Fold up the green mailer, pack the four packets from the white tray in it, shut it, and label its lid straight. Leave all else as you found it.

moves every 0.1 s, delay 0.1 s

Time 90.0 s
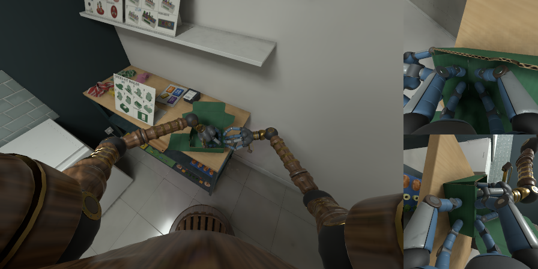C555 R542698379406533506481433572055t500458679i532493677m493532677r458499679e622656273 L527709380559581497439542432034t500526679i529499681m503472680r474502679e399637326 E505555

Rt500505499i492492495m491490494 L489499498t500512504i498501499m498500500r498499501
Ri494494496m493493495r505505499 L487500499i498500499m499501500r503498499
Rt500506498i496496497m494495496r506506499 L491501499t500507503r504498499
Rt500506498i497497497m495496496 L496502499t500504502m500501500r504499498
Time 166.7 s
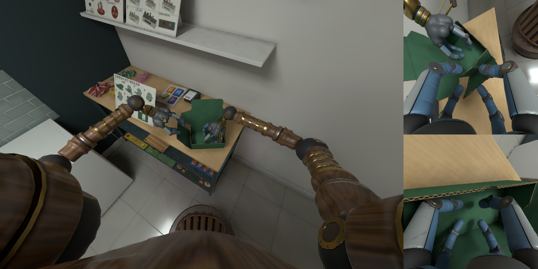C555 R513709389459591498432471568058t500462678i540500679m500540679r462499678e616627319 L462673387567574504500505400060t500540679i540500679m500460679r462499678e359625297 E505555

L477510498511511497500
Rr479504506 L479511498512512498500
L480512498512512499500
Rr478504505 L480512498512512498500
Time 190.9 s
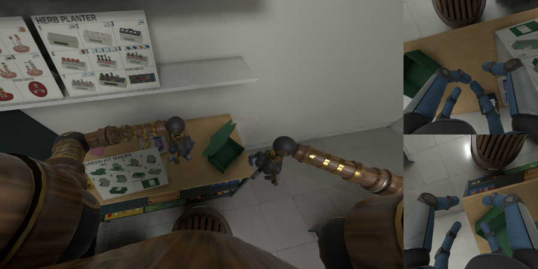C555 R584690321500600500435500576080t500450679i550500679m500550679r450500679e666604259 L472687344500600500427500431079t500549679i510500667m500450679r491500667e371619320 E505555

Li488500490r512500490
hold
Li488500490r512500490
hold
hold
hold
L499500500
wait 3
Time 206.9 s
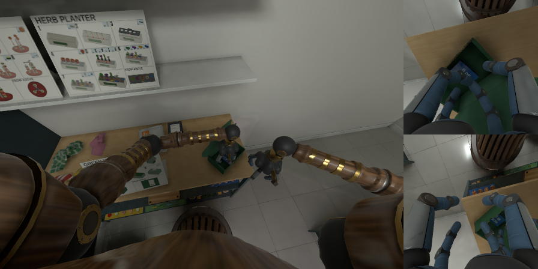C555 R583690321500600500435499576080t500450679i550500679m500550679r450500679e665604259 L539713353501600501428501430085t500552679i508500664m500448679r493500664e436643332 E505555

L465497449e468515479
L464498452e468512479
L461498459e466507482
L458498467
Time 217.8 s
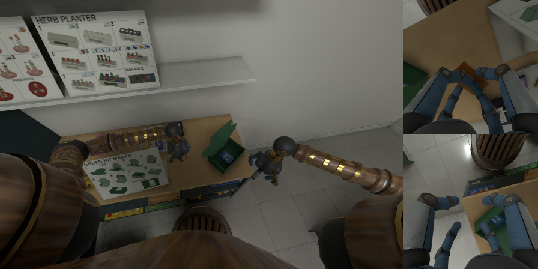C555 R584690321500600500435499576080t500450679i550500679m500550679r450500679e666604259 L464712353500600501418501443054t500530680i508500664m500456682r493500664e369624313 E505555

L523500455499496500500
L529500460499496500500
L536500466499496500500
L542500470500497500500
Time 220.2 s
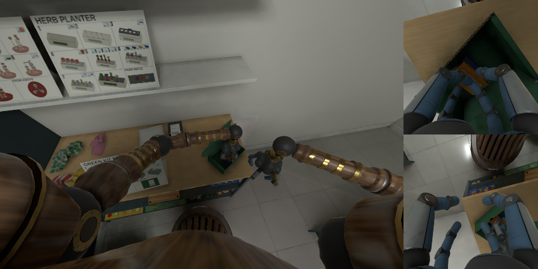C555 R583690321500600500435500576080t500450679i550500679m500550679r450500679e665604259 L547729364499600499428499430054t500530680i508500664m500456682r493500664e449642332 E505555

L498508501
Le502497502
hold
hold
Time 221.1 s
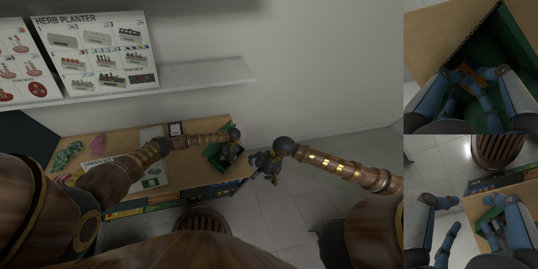C555 R583691321500600500435499576080t500450679i550500679m500550679r450500679e665604259 L547734365500600500428500430054t500530680i508500664m501457682r493500664e449643332 E505555

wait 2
Lt500504499i497500500m500501500r503500500
Li495500496m500501500r505500496
Lt500504499m500501500
Lt500505499i495500496m500499500r505500496
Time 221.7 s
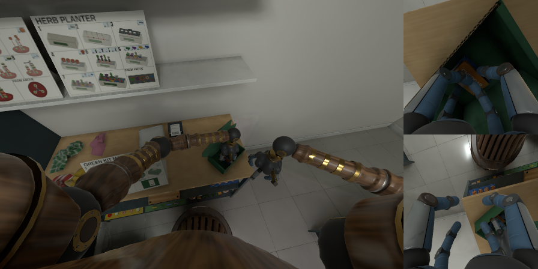C555 R583691321500600500435500576080t500450679i550500679m500550679r450500679e665604259 L547734365500600500428500430057t500533679i508500665m501457682r492500665e449643332 E505555

L498500499i495500496r505500496
Lt500505500
L499499499t500507501m500501500
Lt500507501m500501500
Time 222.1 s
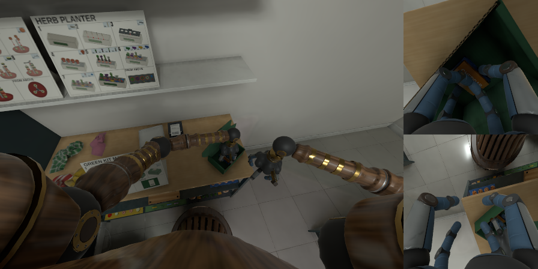C555 R583691321500600500435500576080t500450679i550500679m500550679r450500679e665604259 L546734365500600500428500430064t500539678i508500664m501456682r493500664e449643331 E505555

Lt500507501
Lt500507500
hold
hold
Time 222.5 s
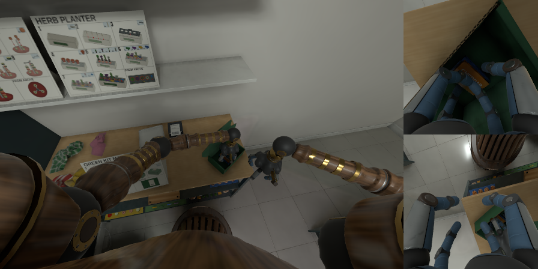C555 R583691321500600500435500576080t500450679i550500679m500550679r450500679e665604259 L547734365500600500428500430072t500547679i508500664m501456682r493500664e449643331 E505555

L498476496
L496455493
L491453487t500499500m500498499e486492509
L486463477t500498500m500497499e483496505
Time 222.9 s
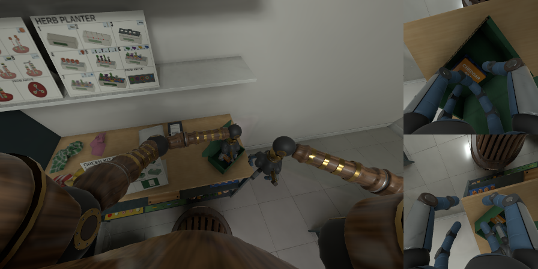C555 R583691321500600500435499576080t500450679i550500679m500550679r450500679e665604259 L546721363501600500428501430074t500550679i508500664m501457682r493500664e446642333 E505555

L479476466
L472487456t500498500m499497499
L468494450m499497499e470517481
L466497448e470515480
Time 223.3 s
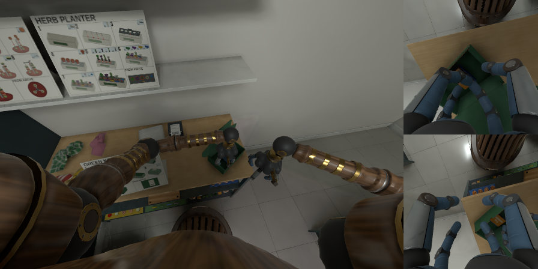C555 R583690321499600500435499576080t500450679i550500679m500550679r450500679e665604259 L536712347501600501428501430075t500548679i508500664m500453681r493500664e434645330 E505555

L464498451499499502500e469514479
L462498456m500500499e468511479
L459497464499498501500e465507481
L457498472499497501500e462502482
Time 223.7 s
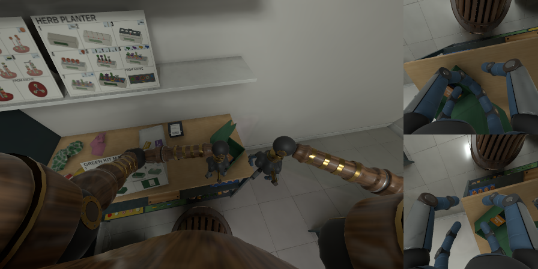C555 R583690321499600500435499576080t500450679i550500679m500550679r450500679e666604260 L523711330501600501429501430076t500547679i508500664m500452680r493500664e419651320 E505555

L453498482499496501500m500501499
L449498491499495501500
L445498499499494502500
L444498507498494502500
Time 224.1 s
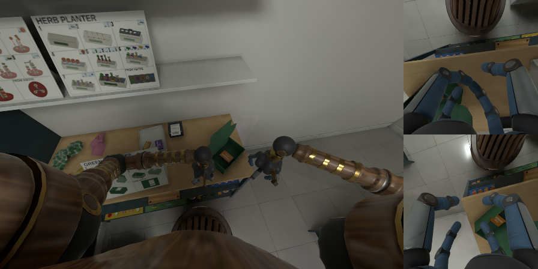C555 R583691322499600500435499576080t500450679i550500679m500550679r450500679e666604260 L501710322501600502434502425074t500547679i508500664m500453679r493500664e399650312 E505555

L445499515498493501500
L448499522499491501500
L455498528500491501500
L461498533500490501500
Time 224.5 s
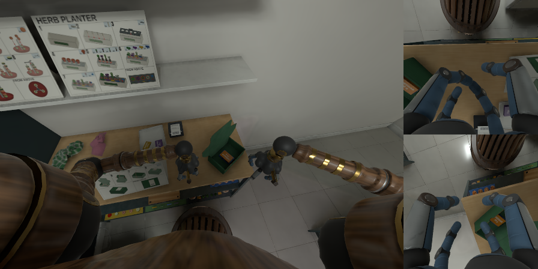C555 R584691322500600500435499576080t500450679i550500679m500550679r450500679e666604260 L481710328501600500442501419074t500547679i508500664m500453679r493500664e379643303 E505555

L469498539499489500500
L475498545500489500500e494492504
L482498551500488501500
L487498555501487500500
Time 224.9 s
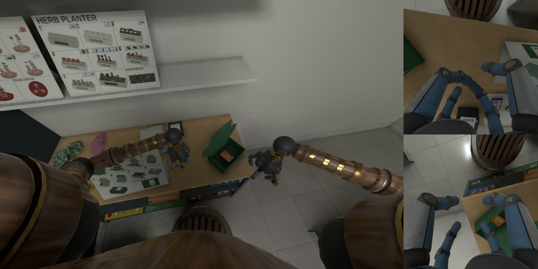C555 R584690322500600500435499576080t500450679i550500679m500550679r450500679e666604260 L466709345500600500455500410074t500547679i508500664m500453679r493500664e372638301 E505555

L489499556501487500500
L487499554501487500500e512495520
L481500550501486500500
L473502546502485500500
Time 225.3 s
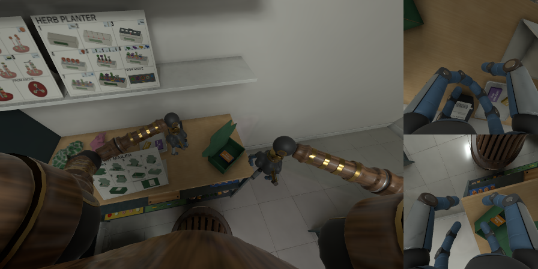C555 R584690321500600500435500576080t500450679i550500679m500550679r450500679e666604259 L460709373500600499477499403074t500547679i508500664m500453679r493500664e377637308 E505555

L463504540502485500500
L456505534501485500500e495495500
L451507529501485500500e492495498
L448509525502485501500e492497495
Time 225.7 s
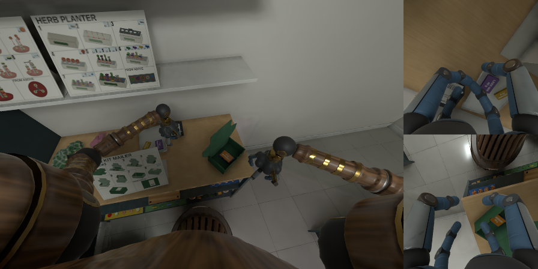C555 R584690321500600500435500576080t500450679i550500679m500550679r450500679e666604259 L443711390501600499500499400074t500547679i508500664m500453679r493500664e377635310 E505555

L449513516502485501500e492501489
L451517506501486500500e492504484
L453522495501486500500e491509478
L458523488501487500500e492510476
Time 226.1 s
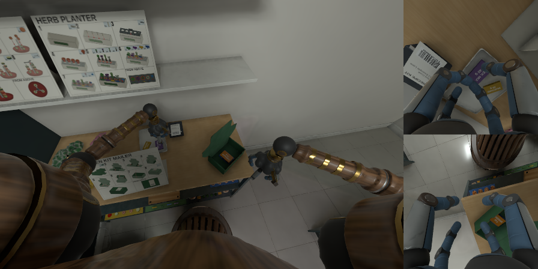C555 R584691321500600500435500576080t500450679i550500679m500550679r450500679e666604259 L421718396501600499522499402074t500547679i508500664m500453679r493500664e373635305 E505555

L475514490501493501500
L492504496500498501500
hold
hold
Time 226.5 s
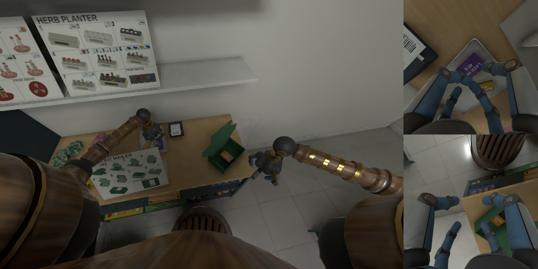C555 R584690321500600500435500576080t500450679i550500679m500550679r450500679e667604259 L412723393500600500531500405074t500547679i508500664m500453679r493500664e371638299 E505555

hold
L500499498
hold
L500499498
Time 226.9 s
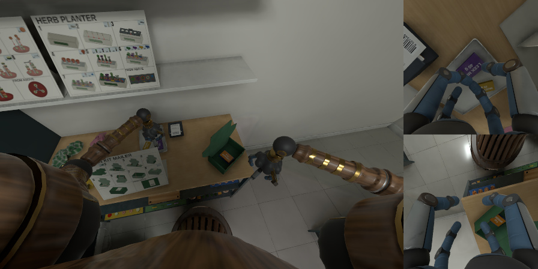C555 R584691321500600500435500576080t500450679i550500679m500550679r450500679e666604259 L412723393500600500531500405074t500547679i508500664m500453679r493500664e370638298 E505555

L501499498
hold
hold
hold
Lt500507500i497500499m500496500r503500499
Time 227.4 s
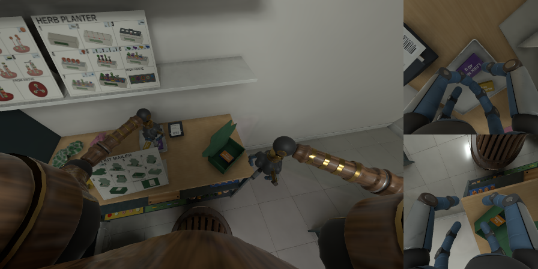C555 R584691321500600500435500576080t500450679i550500679m500550679r450500679e666604259 L413723393500600500531500405074t500547679i508500664m500453679r493500664e370638298 E505555

Li495500496r505500496
Lt500507500m500496500
Lt500508500m500495500
Lt500508500m500495500
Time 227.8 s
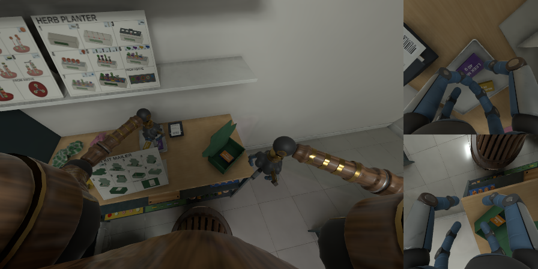C555 R584691321500600500435500576080t500450679i550500679m500550679r450500679e666604259 L413723393500600500531500405086t500555679i508500664m500449679r493500664e370638298 E505555

Lm500495500
Lm500495500
Lm500495500
Lm500495500
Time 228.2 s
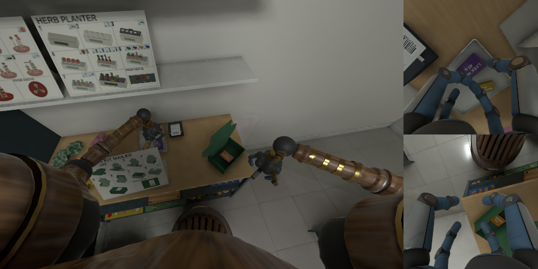C555 R584691321500600500435500576080t500450679i550500679m500550679r450500679e666604259 L413723393500600500531500405099t500562679i508500664m500444679r493500663e370638298 E505555

Lm500496500
hold
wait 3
L500500500
hold
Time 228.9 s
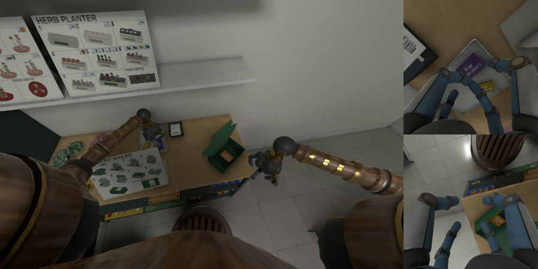C555 R584691321500600500435500576080t500450679i550500679m500550679r450500679e666604259 L413723393500600500531500405104t500562679i508500664m500439679r493500663e370638298 E505555

hold
hold
L500510499
L500521499
L500524498501500500500
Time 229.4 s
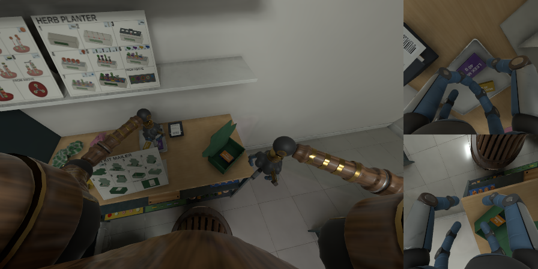C555 R584691321500600500435500576080t500450679i550500679m500550679r450500679e666604259 L413725393500600500531500405104t500562679i508500664m500438679r493500663e371639299 E505555

L500522499
L501520499
L500516499e506503504
L500509499e502500504
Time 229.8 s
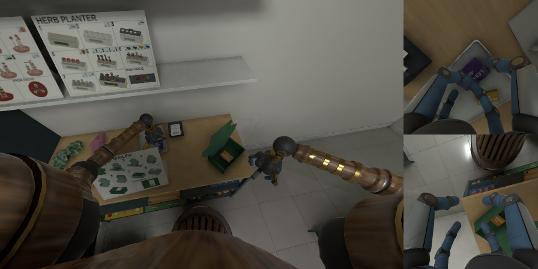C555 R584691321500600500435500576080t500450679i550500679m500550679r450500679e666604259 L413734393500600500531500405104t500562679i508500664m500438679r493500663e375642298 E505555

hold
hold
Lm500499500
Lt500494501m500504501
hold
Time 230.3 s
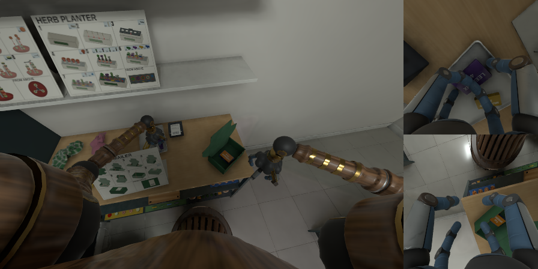C555 R584690321500600500435500576080t500450679i550500679m500550679r450500679e666604259 L413738393500600500531500405104t500562679i508500664m500438679r493500663e375642298 E505555

Lt500494501
Lt500493500m500505500
Lt500492500m501505500
Lt500492499m501505500
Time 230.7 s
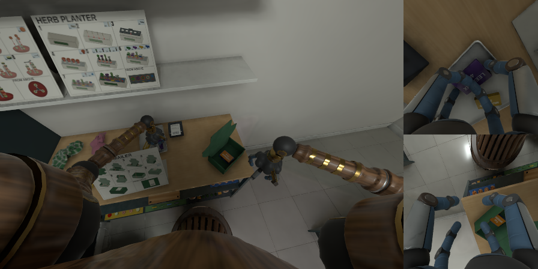C555 R584690321500600500435500576080t500450679i550500679m500550679r450500679e666604259 L413738393500600500531500405092t500554680i508500664m500443680r493500663e375642298 E505555

Lt500491499m500506500
Lt500490498m500506499
Lt500489497
Lt500489497
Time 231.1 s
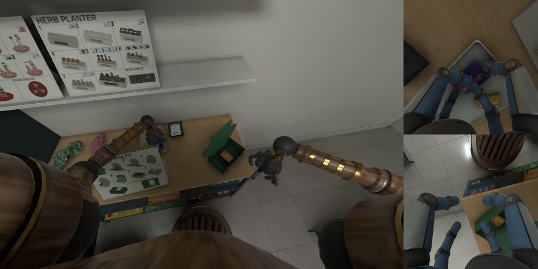C555 R584690321500600500435500576080t500450679i550500679m500550679r450500679e666604259 L413737393500600501531501405085t500549680i508500664m500443680r493500663e375642298 E505555

Lt500489497
hold
hold
L500491499
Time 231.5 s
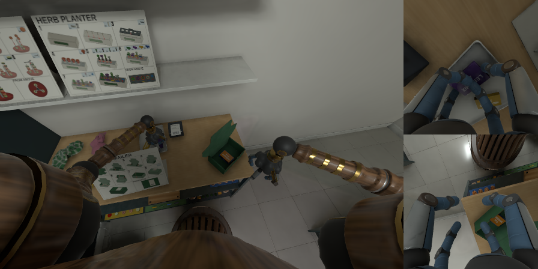C555 R584690321500600500435500576080t500450679i550500679m500550679r450500679e666604259 L413737393500600501531501405085t500545679i508500664m500441680r493500663e375642298 E505555

L501483500
L503478501500501500500
L506475501500503500500
L509470502499506500500
